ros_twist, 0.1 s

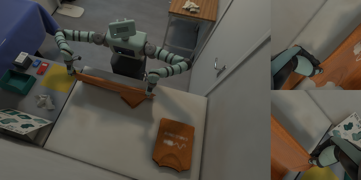R 457 -313 215, -24 0 -97, 97 0 -24, 0, tips 12 30 105, 18 41 105, 3 42 105. L 460 298 216, -23 0 -97, -97 -1 23, 0, tips 13 -31 105, 18 -42 105, 3 -42 106. Base. Camera 950 333 1315, -40 -11 -91, -28 96 1

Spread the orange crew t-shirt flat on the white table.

right_twist: {linear: {x: -0.088, y: -0.003, z: 0.068}, angular: {x: -0.04, y: 0.16, z: -0.01}}
right_gripper: {position: 0.000}
right_thumb: {thumb_x: 0.000, thumb_y: 0.000, thumb_z: 0.000}
right_index: {index_x: 0.000, index_y: 0.000, index_z: 0.000}
right_middle: {middle_x: 0.000, middle_y: 0.000, middle_z: 0.000}
left_twist: {linear: {x: -0.087, y: -0.004, z: 0.074}, angular: {x: -0.01, y: 0.17, z: 0.02}}
left_gripper: {position: 0.000}
left_thumb: {thumb_x: 0.000, thumb_y: 0.000, thumb_z: 0.000}
left_index: {index_x: 0.000, index_y: 0.000, index_z: 0.000}
left_middle: {middle_x: 0.000, middle_y: 0.000, middle_z: 0.000}
cmd_vel: {linear: {x: 0.000, y: 0.000}, angular: {z: 0.00}}
